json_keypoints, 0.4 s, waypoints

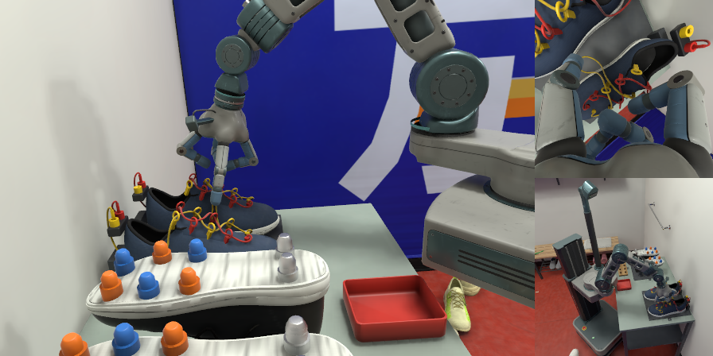R 593 260 141, 27 15 -95, 83 -53 15, 51, tips 0 -94 157, 21 0 124, 0 -24 98, -21 0 125. Base. Camera -122 708 433, 72 -60 -34, -66 -75 -7
{"arm": {"points": [560.6, 242.0, 254.9, 563.9, 279.2, 135.4, 622.9, 241.5, 146.4], "thumb": [0.0, -93.6, 157.5], "index": [20.8, 0.0, 124.1], "middle": [0.0, -23.7, 98.4], "ring": [-21.0, 0.0, 124.7]}, "base": [0.0, 0.0, 0.000]}

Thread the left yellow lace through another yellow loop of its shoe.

{"arm": {"points": [565.3, 265.9, 227.3, 574.8, 289.4, 104.7, 631.1, 249.5, 122.1], "thumb": [0.0, -93.8, 157.4], "index": [21.2, 0.0, 123.9], "middle": [0.0, -23.4, 98.9], "ring": [-21.4, 0.0, 124.0]}}
